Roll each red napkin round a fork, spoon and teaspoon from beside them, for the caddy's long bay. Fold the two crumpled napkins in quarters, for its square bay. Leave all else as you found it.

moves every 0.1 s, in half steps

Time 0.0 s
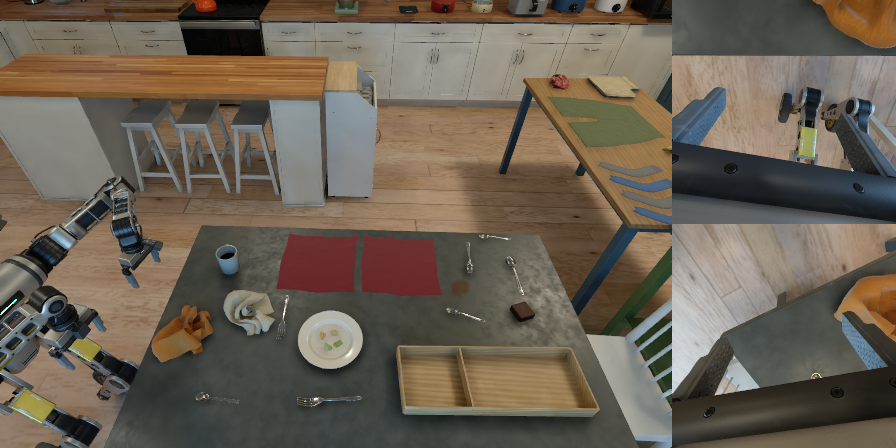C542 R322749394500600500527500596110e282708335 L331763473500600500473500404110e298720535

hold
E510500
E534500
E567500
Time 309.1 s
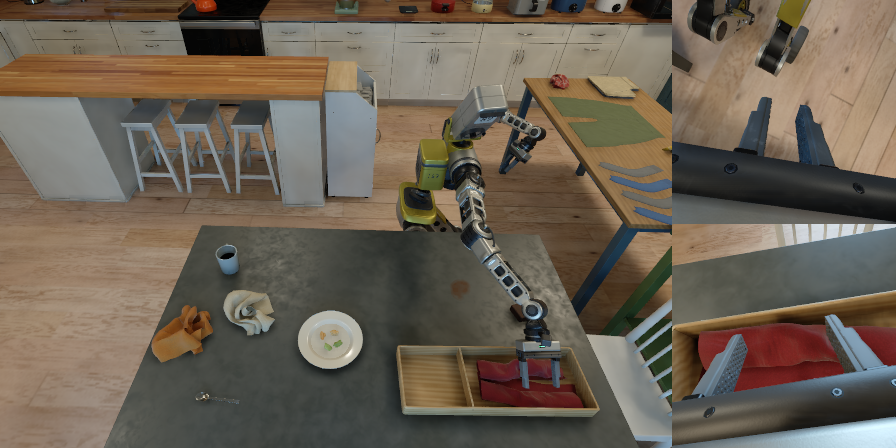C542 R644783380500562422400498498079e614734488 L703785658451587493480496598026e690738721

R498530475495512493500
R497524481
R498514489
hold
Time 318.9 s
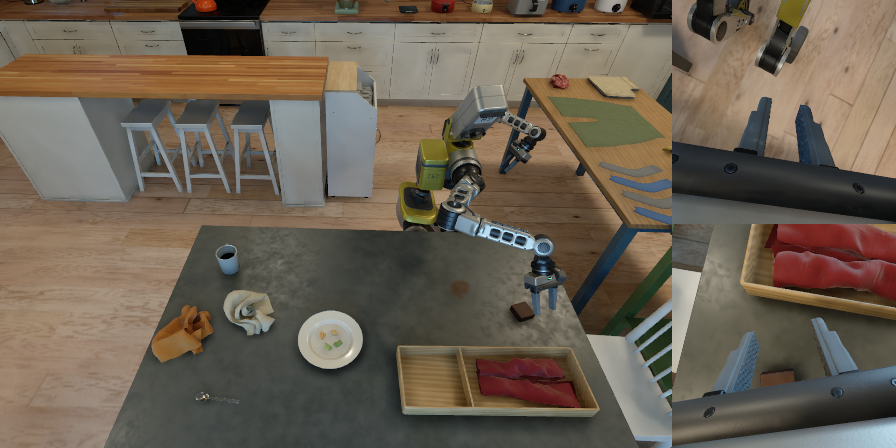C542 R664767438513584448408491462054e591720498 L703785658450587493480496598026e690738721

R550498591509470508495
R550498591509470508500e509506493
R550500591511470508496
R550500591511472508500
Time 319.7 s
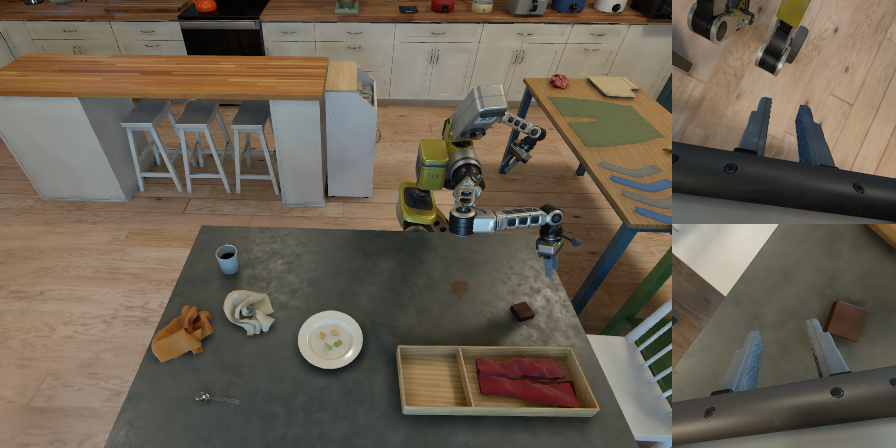C542 R685767479521592467435488425045e600722493 L703785658451587493480496598026e690738721

R543504594509472508500e555532477
R543504594509472508500
R543504594509472508500
R539508594509474508500
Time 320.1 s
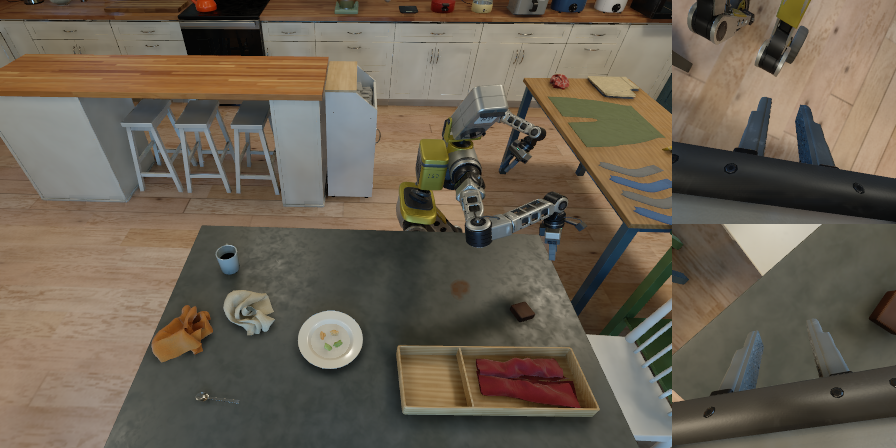C542 R694768500521595478453490412045e614729488 L703785658451587493480496598026e690738721

R537508593507476505500
R535508595507476505500
R535508597507476507500
R533508597507476507500
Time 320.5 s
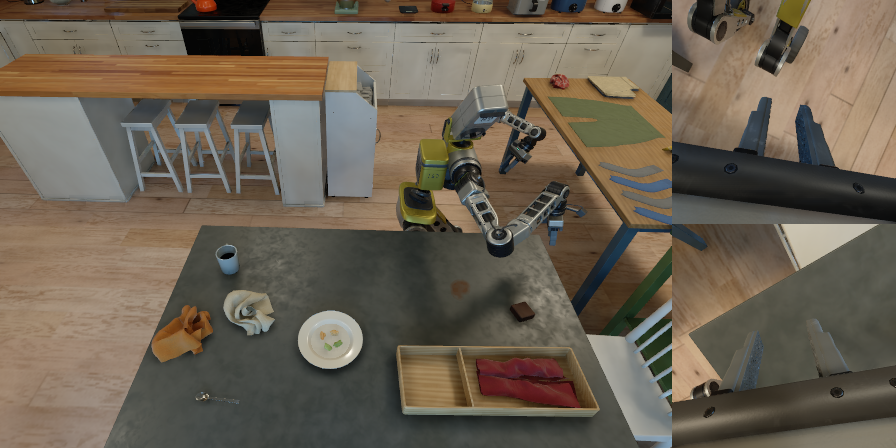C542 R702770521520597486471493405045e634740487 L703785658451587493480496598026e690738721

R528508598507478505500e596536522
R526510600507480505500e587518525
R524512599507480505500e582502530
R520514599505480505500e578490533
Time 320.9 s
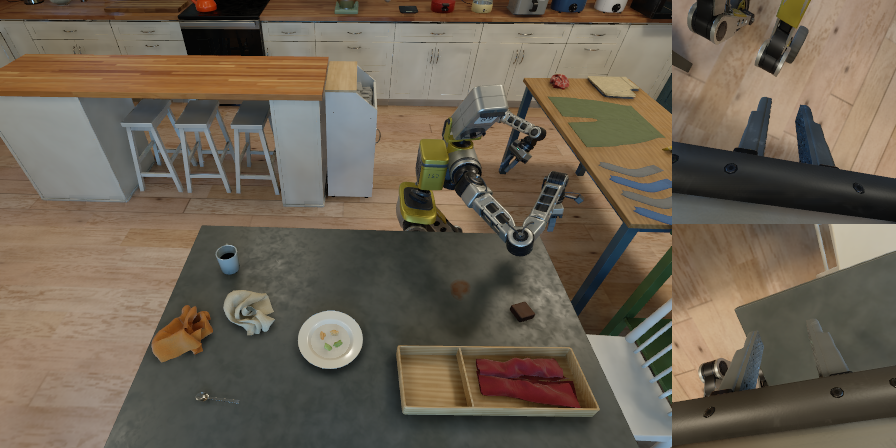C542 R708772543517598494486496401045e655745493 L703785658451587493480496598026e690738721

R516514600505482505500e573482535
R512512595505486505500e569482538
R509510579504490503500e553480533
R503508555504492503500
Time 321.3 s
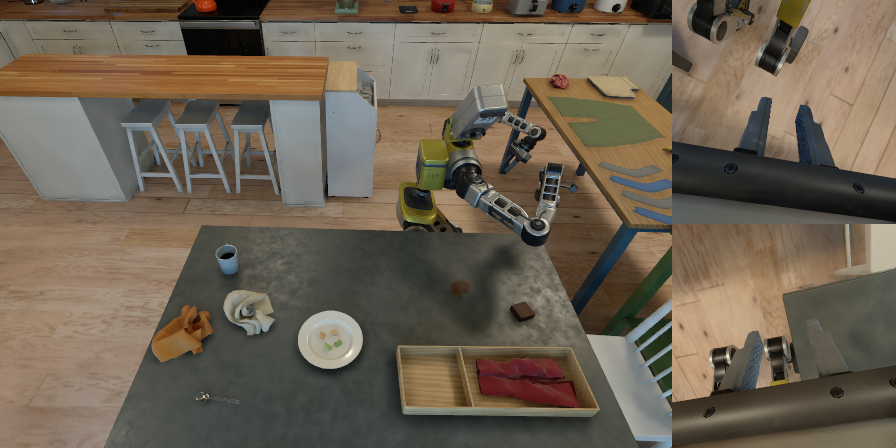C542 R711775560515599498496498400045e670741500 L703785658451587493480496598026e690738721

R501506529
hold
hold
hold
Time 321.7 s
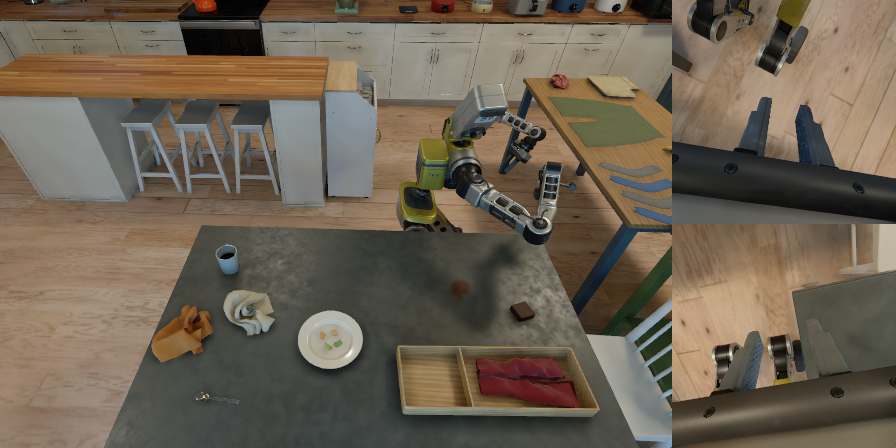C542 R711775564514599499497499400045e672741502 L703785658451587493480496598026e690738721

R500496500 L500496500
R500484500e500484500 L500484500e500488500
R500468500e500466500 L500468500e500470500
R500454500e500456500 L500456500e500458500
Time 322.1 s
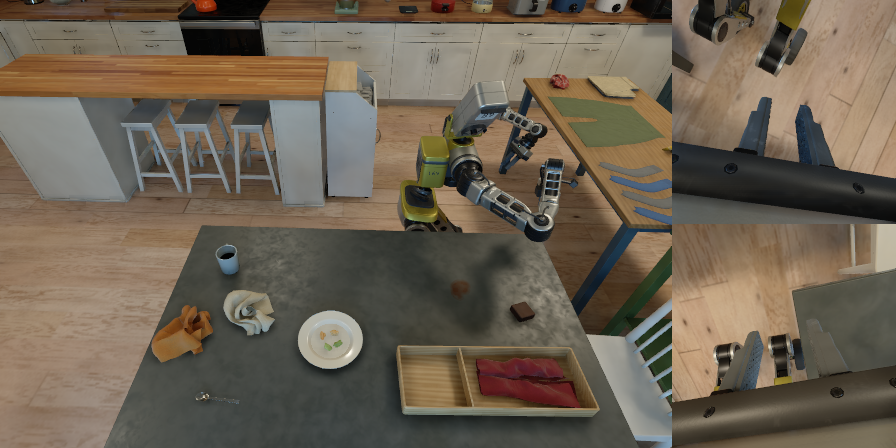C542 R711770564514599499497499400045e672737502 L703780658451587493480496598026e690735721

R500448500e502452502 L500448500e502452500
R500448500e502452502 L500448500e502450500
R498452500e500454500 L500452500e500454500
R500458500e500458500 L500460500e500460500
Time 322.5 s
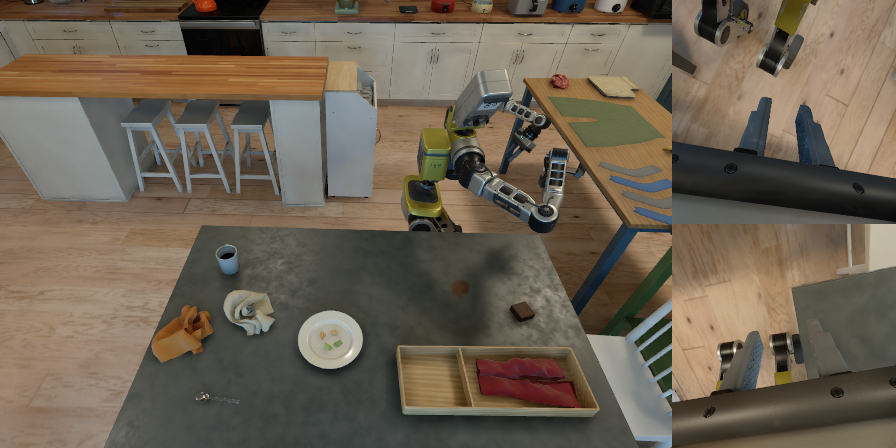C542 R711759564514599499497499400045e672727502 L703769658451587493480496598026e690724721

R500462500e500462500 L500462500e500462500
R500466500e500464500 L500466500e500464500
R500476500e498470500 L500476500e500468502
Re498482500 L500490500
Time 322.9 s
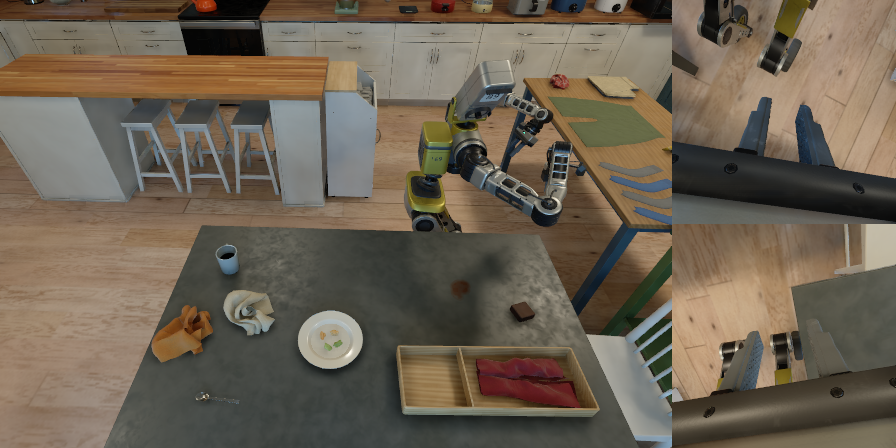C542 R711752564514599499497499400045e672719502 L703762658451587493480496598026e690716721

hold
hold
hold
hold
E504500
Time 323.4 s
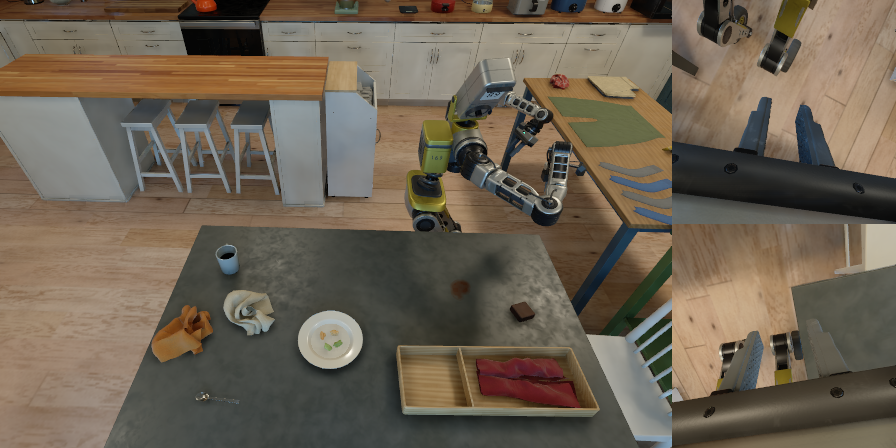C542 R711753564514599499497499400045e672718502 L703763658451587493480496598026e690715721

E520503
E548508
E580515
E611521
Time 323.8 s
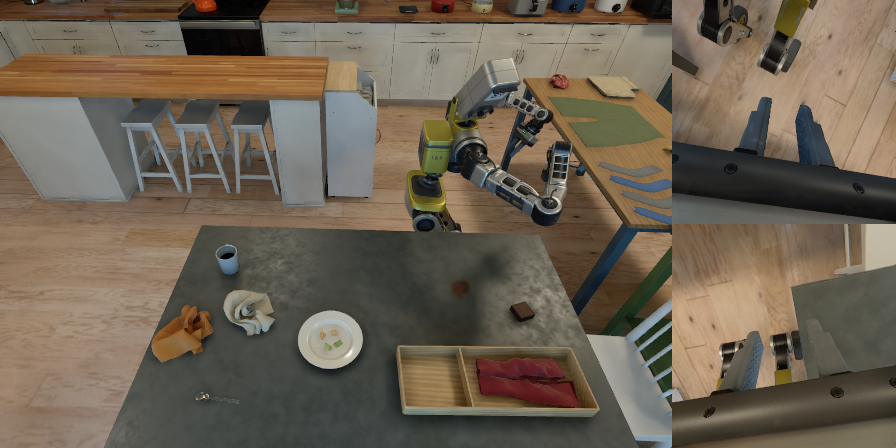C542 R711753564514599499497499400045e672718502 L703763658451587493480496598026e690715721

E633525
E646527
E648527
E639525
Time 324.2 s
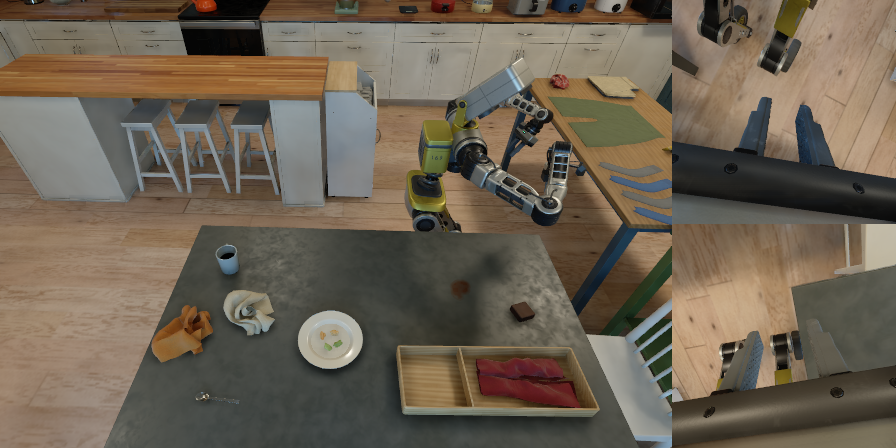C542 R711753564514599499497499400045e672718502 L703763658451587493480496598026e690715721

E619522
E589516
E554510
hold
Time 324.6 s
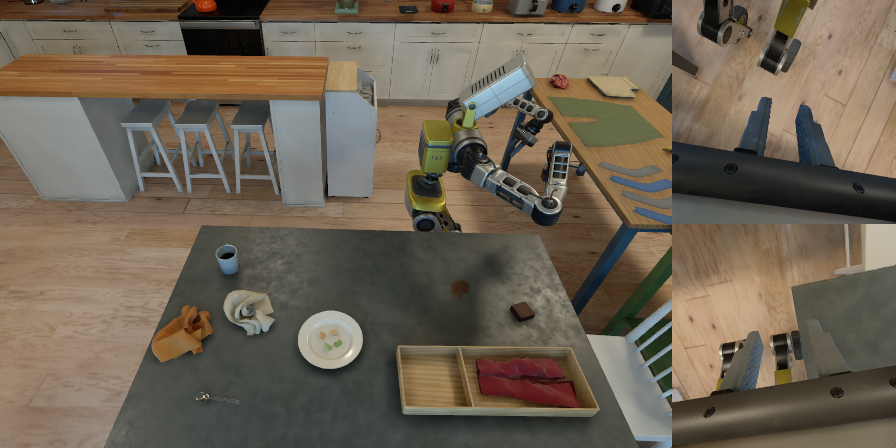C542 R711753564514599499497499400045e672718502 L703763658451587493480496598026e690715721

hold
hold
hold
hold
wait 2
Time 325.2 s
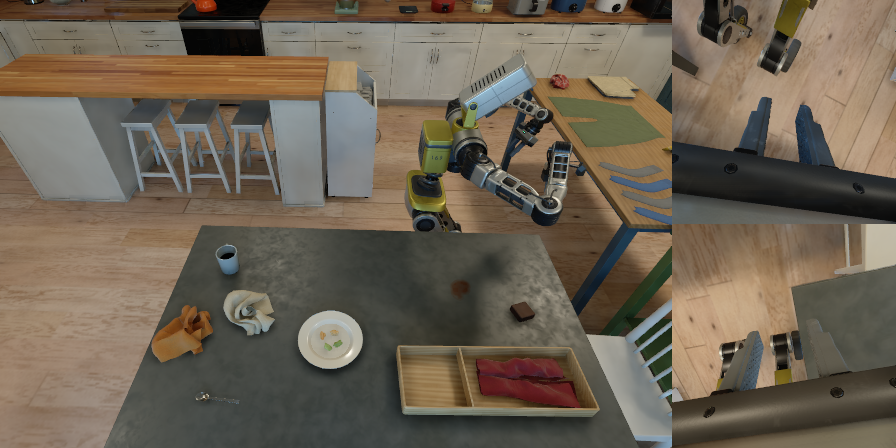C542 R711753564514599499497499400045e672718502 L703763658451587493480496598026e690715721

B495500500
B487500500
B476500500
B466500500
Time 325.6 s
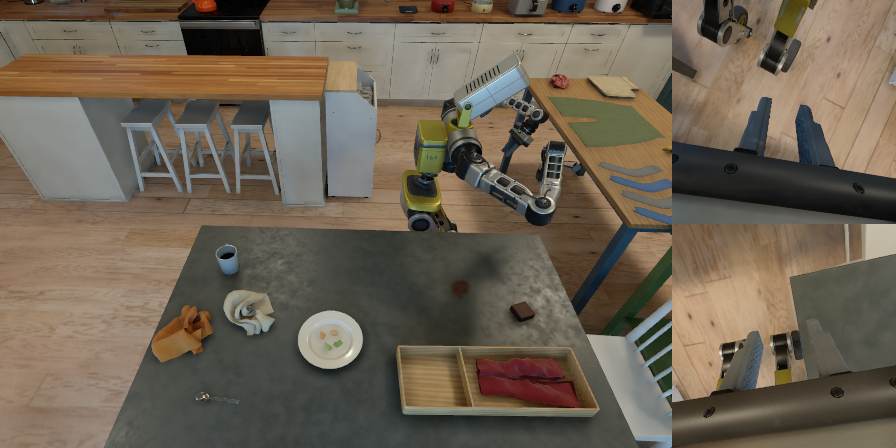C542 R704753564514599499497499400045e667718503 L696763658450587493480496598026e684715722

B457500499
B449500499
B443500499
B439500500
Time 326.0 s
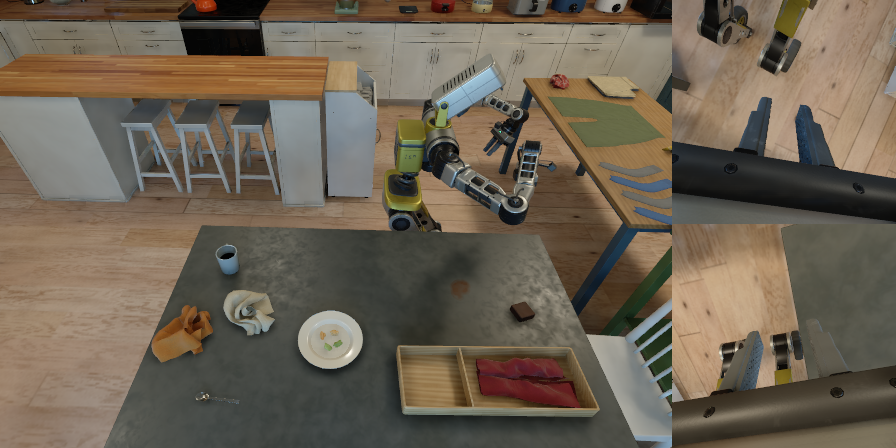C542 R680753566514599499497499400045e645718504 L672763659450587493480496598026e663715723

B435500500
B434500499
B434500499
B435500499
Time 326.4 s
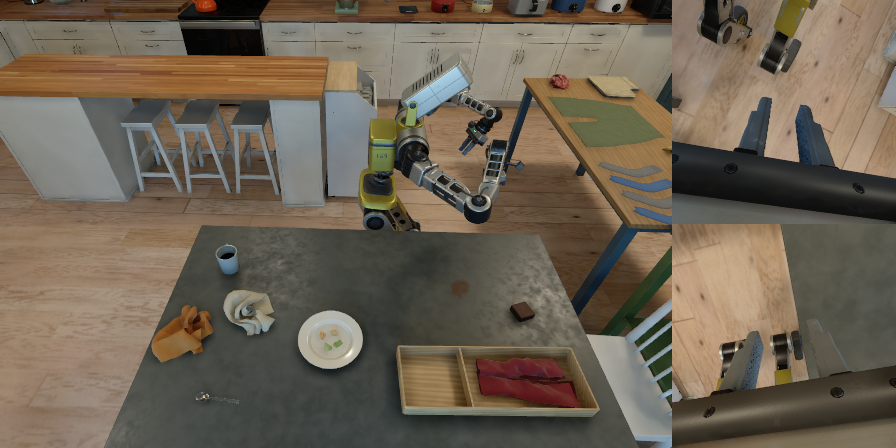C542 R651753567514599499497499400045e616718506 L643763661450587494480496598026e634715725

B439500499
B444500500
B450500500
B457500500
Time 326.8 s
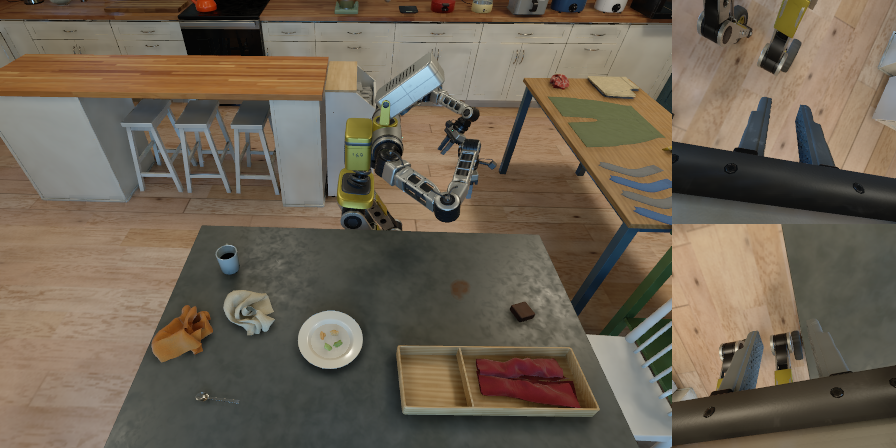C542 R626753569514599499497499400045e590718507 L619762663451587494480496598026e609715726

B466500499
B476500499
R502502500 B486500500
B495500499
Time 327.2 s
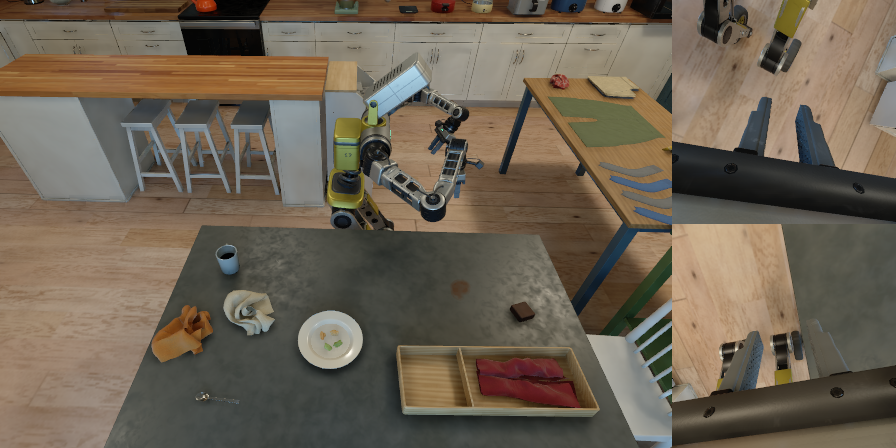C542 R617753569514599499497499400045e578718508 L609762663451587494480496598026e597715727

B498500494
B495500485
B490500475
B486501465
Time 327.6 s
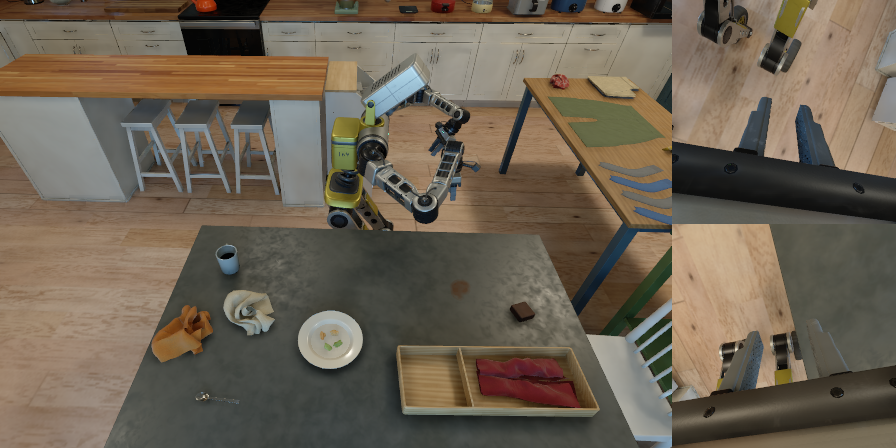C542 R611753565514599498491499400045e571718506 L609763659450587496486496599026e600715724

R498500498 L500500498 B482501456
B479501448
B477501441
B475501435
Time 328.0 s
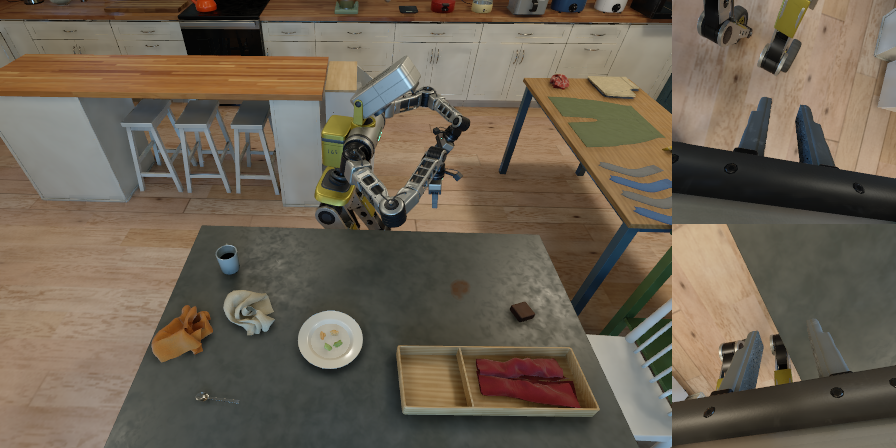C542 R591753552514599496475499403045e543718502 L605763645450587505503496600026e606715712

R500500500 L500500500 B472502430
B471502426
B470502423
B469502421
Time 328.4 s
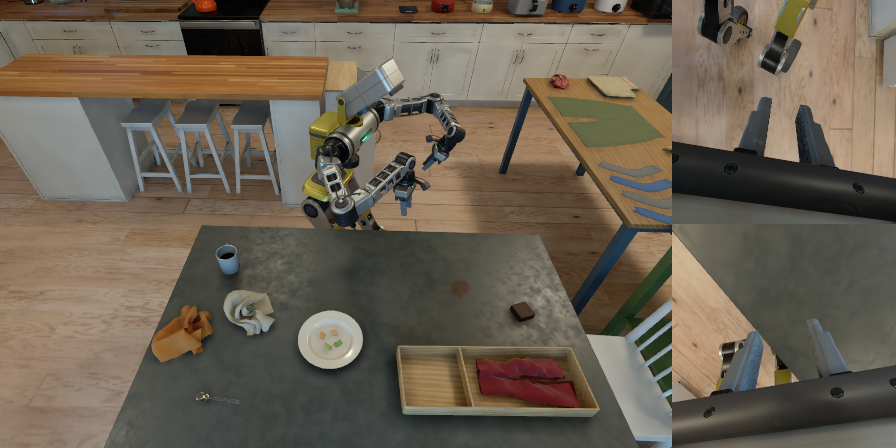C542 R564753542512599493456500410045e503718503 L596763631452587515523496597026e611715694

R499500498 B469502421
L500500500 B470502422
B470503424
B471502426
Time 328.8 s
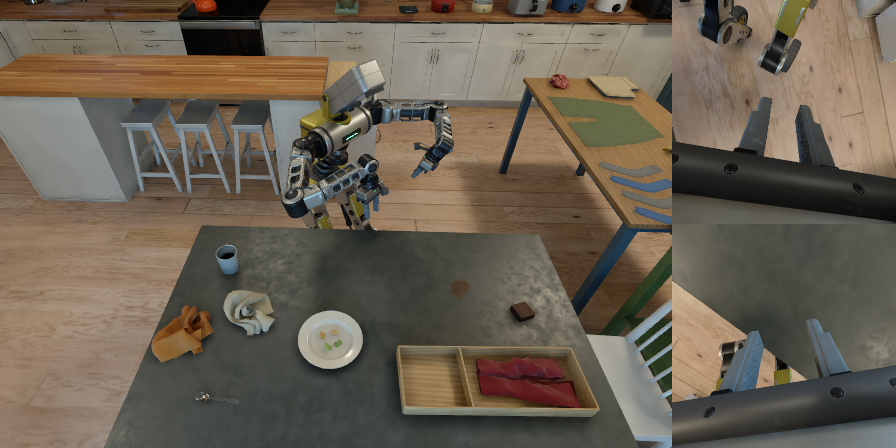C542 R525753538510599490433500425045e461718514 L581763615458587527548496588026e612715674

B473502430
B476502436
R503500500 B478501443
B481501450
